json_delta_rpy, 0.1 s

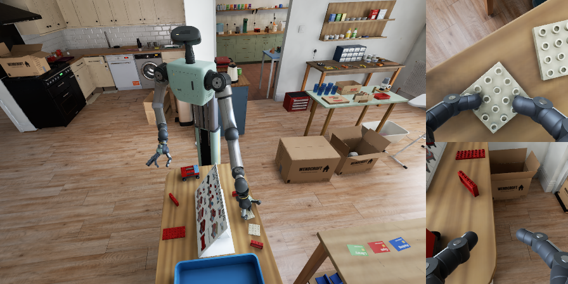R 461 -36 919, 70 43 -57, 55 -84 3, 47, tips 0 -33 144, 23 102 129, 0 31 146, -23 102 129. L 471 624 811, 2 27 -96, 100 2 2, 33, tips 0 26 129, 23 -102 129, 0 -24 131, -23 -103 129. Base. Camera 1146 782 1883, -69 -40 -61, -48 88 -3

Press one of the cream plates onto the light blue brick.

{"left": {"grip": 0.27}}
